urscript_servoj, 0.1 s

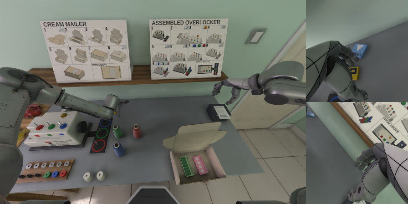R joints 49 100 -59 133 71 -36 32, 547 -361 1053, 6 4 -100, 88 47 7, 60, tips 12 13 134, 25 89 135, 7 89 136, -11 90 131. L joints 77 52 -119 102 31 -59 130, 667 275 799, 0 1 -100, -88 -47 0, 76, tips 11 -7 134, 25 -100 135, 6 -97 135, -12 -98 132. Torso joints 748. Base. Head 0 46. Camera 136 -1 1448, 69 0 -72, 0 -100 0
servoj([0.8610, 1.7414, -1.0213, 2.3190, 1.2364, -0.6338, 0.5622]) # right
rq_move(107) # right
set_thumb([0.012, 0.013, 0.134]) # right
set_index([0.025, 0.089, 0.135]) # right
set_middle([0.007, 0.089, 0.136]) # right
set_ring([-0.011, 0.090, 0.131]) # right
servoj([1.3469, 0.9073, -2.0698, 1.7803, 0.5482, -1.0252, 2.2604]) # left
rq_move(69) # left
set_thumb([0.011, -0.007, 0.134]) # left
set_index([0.025, -0.100, 0.135]) # left
set_middle([0.006, -0.097, 0.135]) # left
set_ring([-0.012, -0.098, 0.132]) # left
set_torso([0.748])
set_base([0.000, 0.000, 0.0000])
set_head([0.0020, 0.8007])

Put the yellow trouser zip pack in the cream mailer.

servoj([0.8604, 1.7408, -1.0214, 2.3193, 1.2337, -0.6344, 0.5638]) # right
rq_move(106) # right
set_thumb([0.013, 0.013, 0.134]) # right
servoj([1.3235, 1.0014, -2.0990, 1.7210, 0.3969, -0.7680, 2.0997]) # left
rq_move(109) # left
set_thumb([0.013, -0.016, 0.134]) # left
set_index([0.025, -0.092, 0.135]) # left
set_middle([0.006, -0.086, 0.135]) # left
set_ring([-0.012, -0.087, 0.132]) # left
set_base([0.000, 0.000, -0.0001])
